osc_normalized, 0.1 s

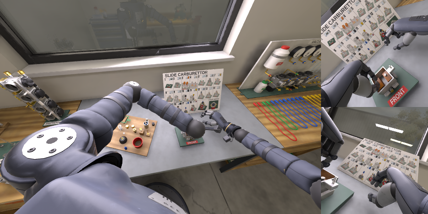R 625 24 47, 12 68 -72, 49 59 64, 23, tips 15 28 124, 23 65 125, 6 66 125, -10 41 66, -22 39 59. L 472 78 65, 0 -2 -100, -87 -49 1, 0, tips 15 -37 124, 16 -58 125, 6 -44 68, -10 -41 61, -22 -40 55. Base. Head 32 48. Camera 117 42 632, 56 36 -74, 54 -84 0

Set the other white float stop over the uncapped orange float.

[0.000, 0.000, 0.000, 0.000, 0.000, 0.000, 0.53, 0.000, 0.000, 0.000, 0.000, 0.000, 0.000, 0.000, 0.000, 0.000, 0.000, 0.000, 0.000, 0.000, 0.000, 0.000, -0.004, -0.002, -0.007, 0.000, 0.000, 0.000, 1.00, 0.000, 0.000, 0.000, 0.000, 0.000, 0.000, 0.000, 0.000, 0.000, 0.000, 0.000, 0.000, 0.000, 0.000, 0.000, 0.000, 0.000, 0.000, 0.000, 0.000]
